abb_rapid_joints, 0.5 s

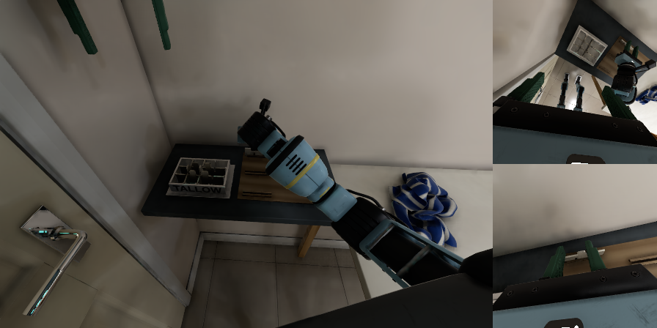R joints 71 12 -39 84 -1 -86 50, 696 -178 93, 72 -23 -65, -30 -95 1, 39. L joints 145 -5 -107 22 -60 113 -152, 592 89 413, 0 0 -100, 0 -100 0, 110. Torso joints 442. Base. Camera 174 -19 498, 70 -16 -70, -23 -97 0
T_ROB_R: MoveAbsJ [71.4,11.9,-38.7,84.1,-0.6,-85.8,49.6], vmax, fine, tool0;
T_ROB_R: g_MoveTo 38.6;
T_ROB_L: MoveAbsJ [145.2,-4.8,-106.9,21.6,-59.5,113.2,-152.1], vmax, fine, tool0;
T_ROB_L: g_MoveTo 110.0;
Set_torso [441.6];
Set_base [0.0,0.0,0.0];

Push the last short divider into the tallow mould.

T_ROB_R: MoveAbsJ [71.3,12.5,-38.3,84.0,-0.3,-85.3,49.1], vmax, fine, tool0;
Set_base [-0.1,0.1,0.0];
